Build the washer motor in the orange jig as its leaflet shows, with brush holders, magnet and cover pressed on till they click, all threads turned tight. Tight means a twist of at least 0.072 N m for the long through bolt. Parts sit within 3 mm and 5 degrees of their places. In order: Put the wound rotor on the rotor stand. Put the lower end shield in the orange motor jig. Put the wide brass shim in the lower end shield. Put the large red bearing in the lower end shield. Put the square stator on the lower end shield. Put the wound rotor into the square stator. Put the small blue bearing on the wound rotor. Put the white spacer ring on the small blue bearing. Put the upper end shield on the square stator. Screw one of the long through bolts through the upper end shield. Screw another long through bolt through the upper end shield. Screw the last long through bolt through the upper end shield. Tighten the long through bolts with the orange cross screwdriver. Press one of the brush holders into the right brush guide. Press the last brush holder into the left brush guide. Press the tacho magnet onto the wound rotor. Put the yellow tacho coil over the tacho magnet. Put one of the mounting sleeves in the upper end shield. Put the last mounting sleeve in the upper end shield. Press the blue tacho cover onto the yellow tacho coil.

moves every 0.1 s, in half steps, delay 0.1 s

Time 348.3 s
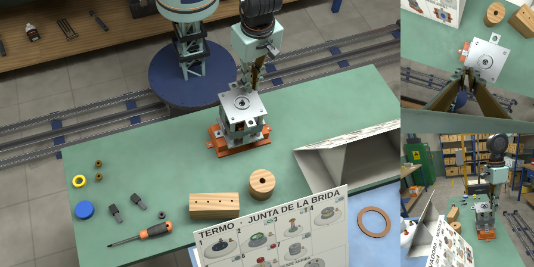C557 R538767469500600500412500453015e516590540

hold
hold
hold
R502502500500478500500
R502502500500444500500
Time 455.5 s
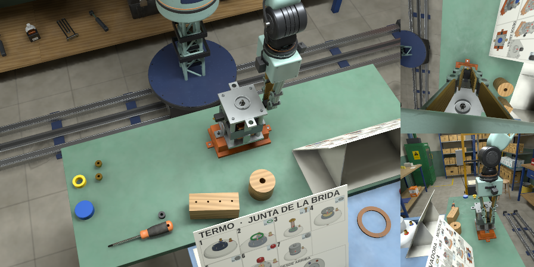C557 R554779462500600500530500405021e527602531

R485500496
R483500496
R483500496
R483500496
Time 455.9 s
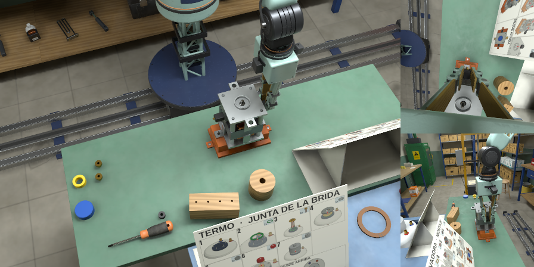C557 R552779461500600500530500405021e526602530

R487502496
hold
R494500499
R498500500
R500500500
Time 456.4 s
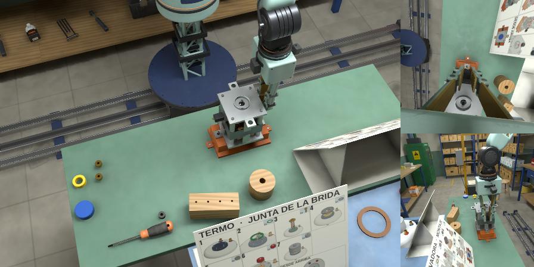C557 R550779461500600500530500405021e525602530

hold
hold
R500500500500500500500
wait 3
R500500500500500500517
hold
hold
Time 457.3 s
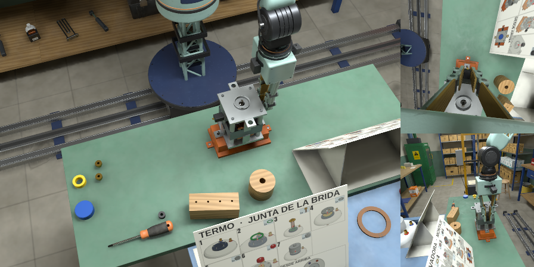C557 R550779461500600500530500405021e525602530

hold
hold
hold
R500494500
R500480500
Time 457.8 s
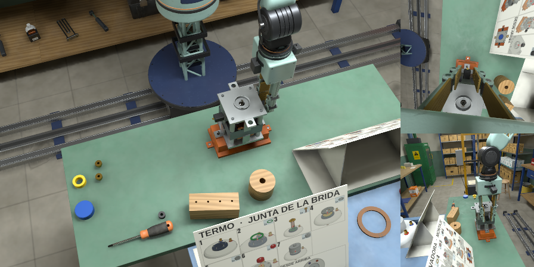C557 R551779461500600500530500405038e525602530

R500458500
R500432500
R498412498
R493400495500498500500
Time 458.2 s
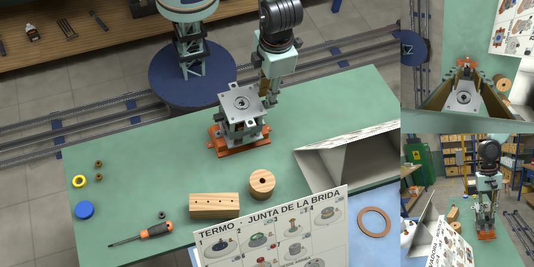C557 R551771461500600500530500405038e524597534

R484406486502494502500
R472426471502488502500
R456454457502480500500
R439484443502472500500
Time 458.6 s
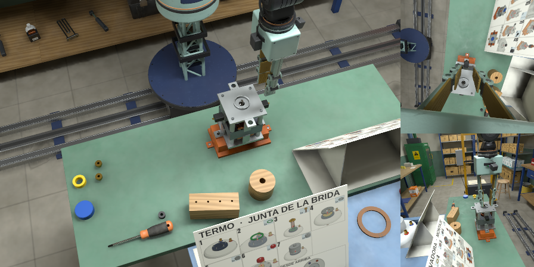C557 R548752458500600499534500406038e519589542

R427510434502468500500
R424532427500466502500
R422544427498466502500
R421548429498466500500
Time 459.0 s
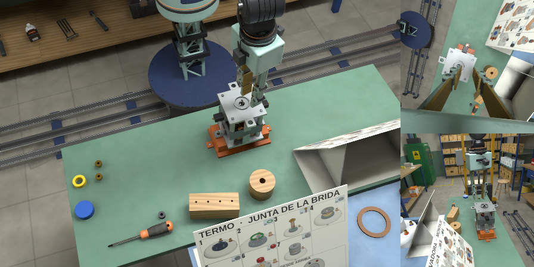C557 R534752446500600501554501416038e511594534

R421552429498466500500
R423550429496466500500
R425550431496466502500
R423552431496466502500
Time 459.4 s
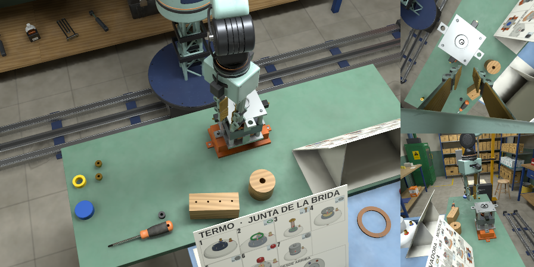C557 R517763429501600502575501433038e501608519

R423552429496466500500
R423552429496466500500
R423550429494466501500
R423552429494466503500
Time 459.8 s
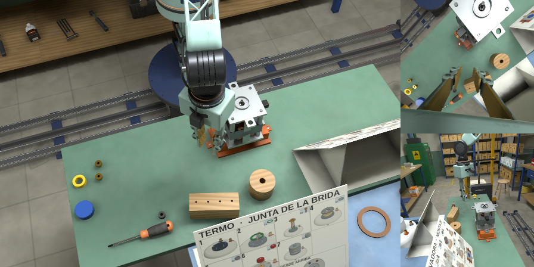C557 R503772417501600502587500451038e495618510

R423550429494468503500
R425552429496468500500
R423556431496466500500
R425558431494466501500
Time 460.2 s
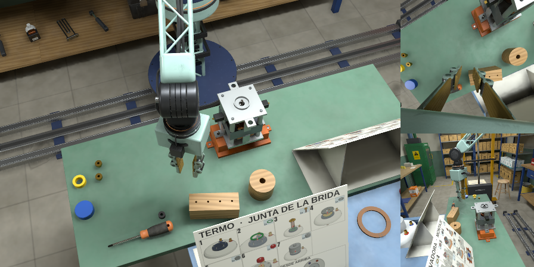C557 R488782402501600502596500473038e486634500

R429562434494468501500
R436566441496472502500
R445568448494476503500
R461568462494484503500
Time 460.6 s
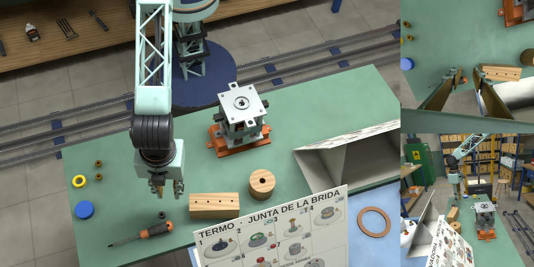C557 R473793389501600502600499495038e477653492

R475558477494490501500
R488542487
R495526495496498502500
R500512498
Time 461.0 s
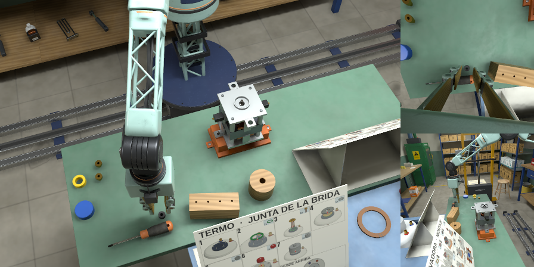C557 R467805384501600501600499504038e474666487

hold
hold
hold
hold
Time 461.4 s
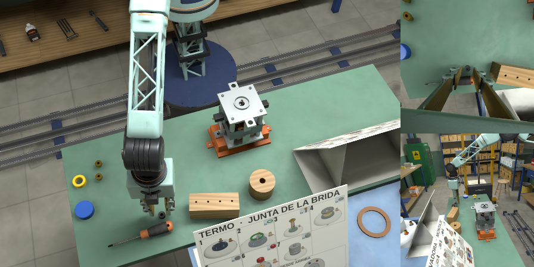C557 R467806383500600500600500505038e474667487

R500510500500500500503
R500522500500500500503
R502534500
R502536500
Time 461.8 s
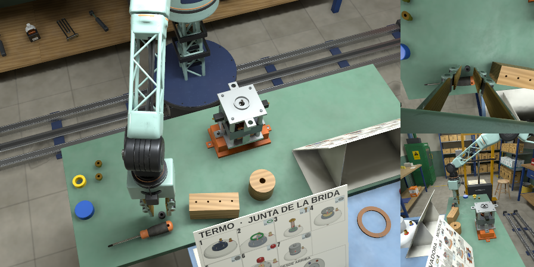C557 R467809383500600501600500505041e474669487

R500530500
R500522500
hold
hold
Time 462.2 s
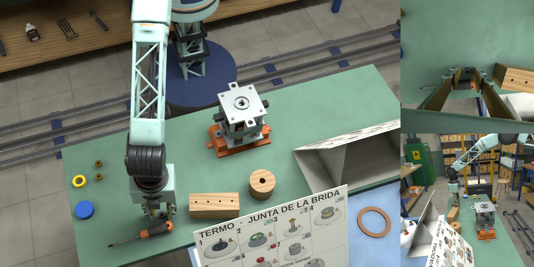C557 R468815383500600501600500505041e474672486

hold
hold
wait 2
R498500500
hold
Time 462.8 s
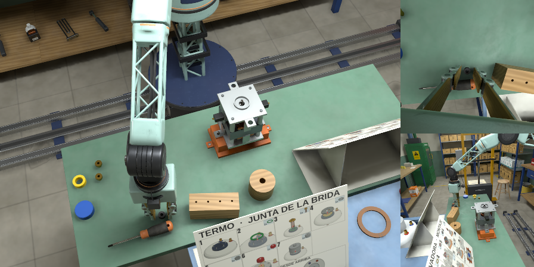C557 R468815383500600500600500505041e474672486

hold
hold
R500500500500500498472
hold
hold
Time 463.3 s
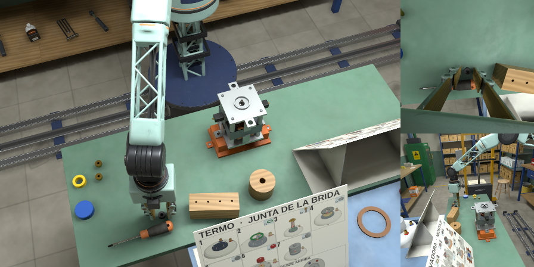C557 R467815383500600500600500505033e474672486

hold
hold
hold
R500498500
R500484500
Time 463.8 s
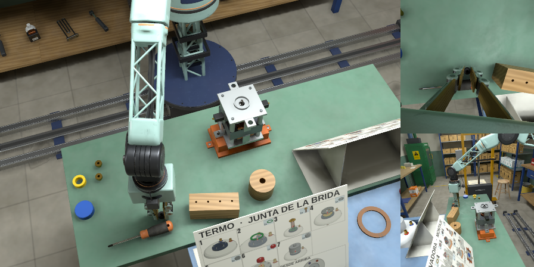C557 R467815383501600500600499505021e474672486

R502464504
R512438515
R526424527
R542418543
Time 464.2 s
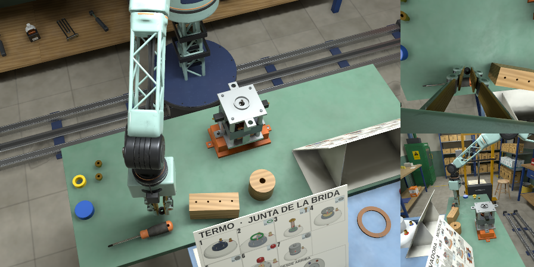C557 R469806385501600499600499505021e474665488

R553420558502500502500
R561426569
R565432573
R568438574
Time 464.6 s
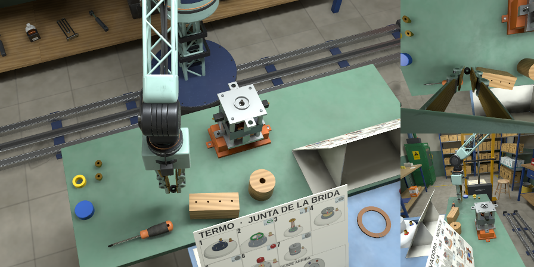C557 R481789399499600497600501504021e483637499

R570440574
R568442574
R568442576
R568442576
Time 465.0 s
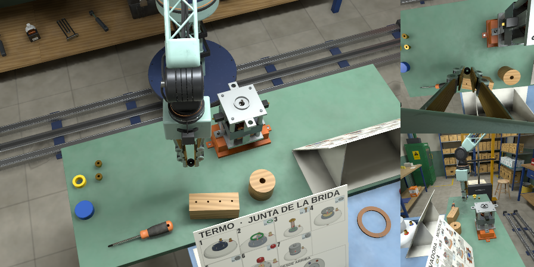C557 R493778413499600497600501504021e489623507

R570440576
R570440574
R570442574
R568442574
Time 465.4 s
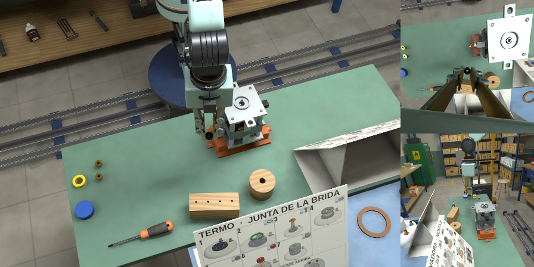C557 R509764430499600497600501504021e499604522

R568444576
R568446576
R568454574
R563470567
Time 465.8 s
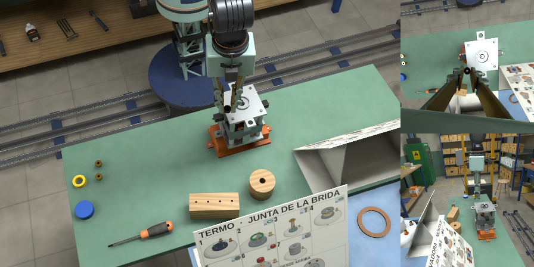C557 R521755444499600497600501504021e504594532

R551490556
R537516538
R523534521
R511540509
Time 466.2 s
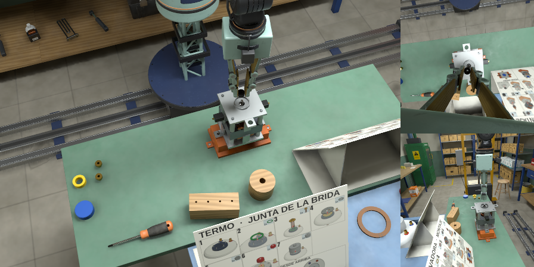C557 R530754454499600499600501505021e509588540

R502530504
R500514500
hold
hold
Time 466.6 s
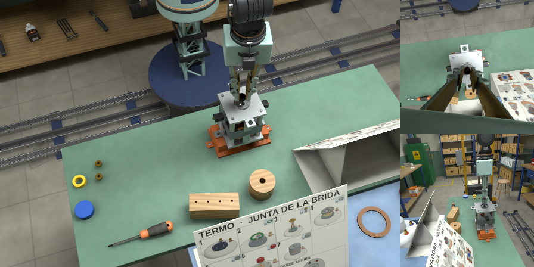C557 R531759455500600500600500505021e511591537

hold
R500502500
R500506500
R500510500
R500512500
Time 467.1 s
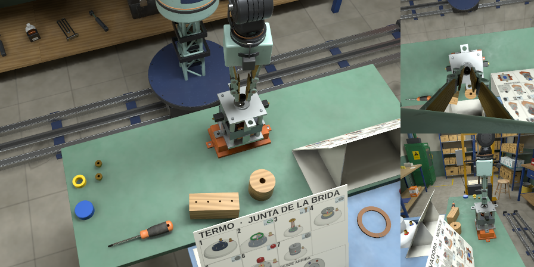C557 R531760455500600500600500505021e511592537

R500512500
R500510500
R500510500
R500510500
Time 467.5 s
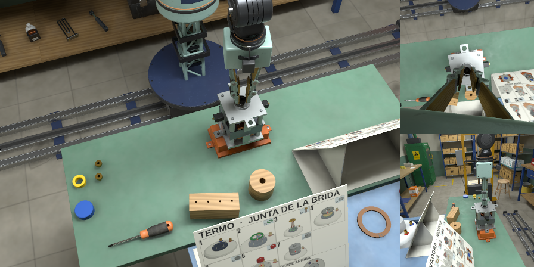C557 R531762455500600500600500505021e511593535

R500510500
R500510500
R500510500
R500510500
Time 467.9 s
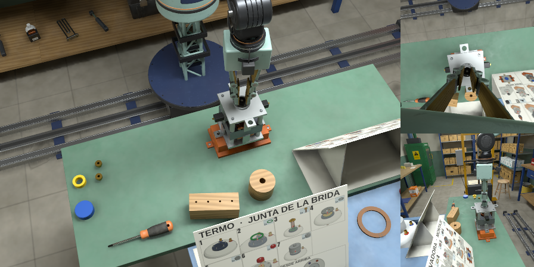C557 R531764455500600500600500505021e511594534

hold
R500500500
R500498500
hold
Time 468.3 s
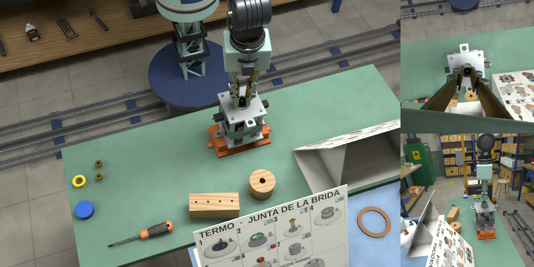C557 R531765455500600500600500505021e511594534

hold
R500498500500500502525
hold
hold
R500498500500500500500
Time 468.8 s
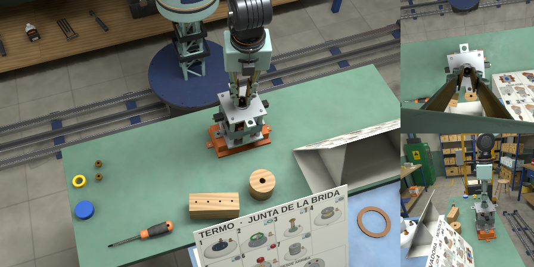C557 R531765455500600500600500505028e511594534

hold
hold
R500498500
R500484500
R498468500
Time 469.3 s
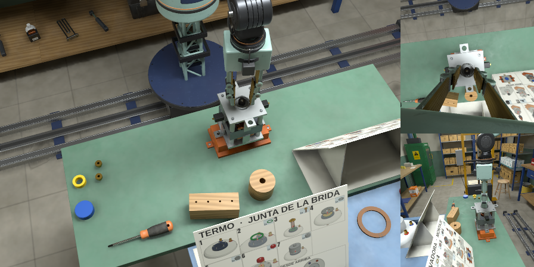C557 R531764455500600500600500505046e511594534

R488456497
R473458491
R448474484
R425492477
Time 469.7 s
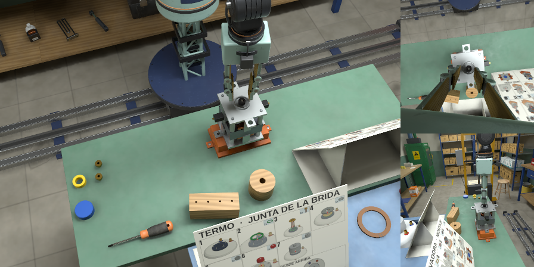C557 R528757454500600499600500505046e509590538

R406514471
R399528468
R399538468
R400540470
